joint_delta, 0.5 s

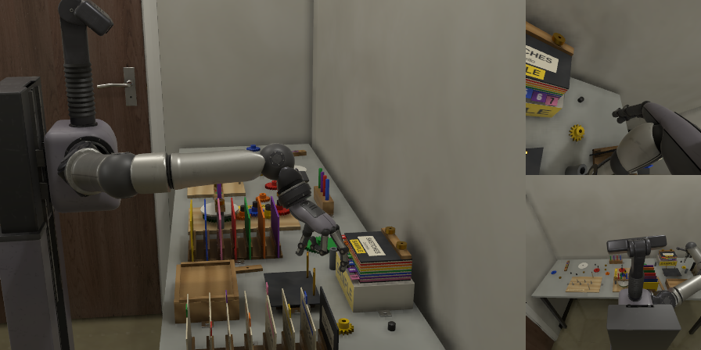R joints 128 69 53 69 76 67 -133, 542 -519 142, 0 0 -100, 70 -72 0, 81, tips 13 -11 103, 20 89 104, 5 90 105, -9 34 56. Torso joints 619. Base. Camera 293 -1592 655, 12 95 -30, 99 -13 -1

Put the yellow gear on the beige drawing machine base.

R504495504492504508493500t500500500i500499500m500499500r500500500 T480 B500500500
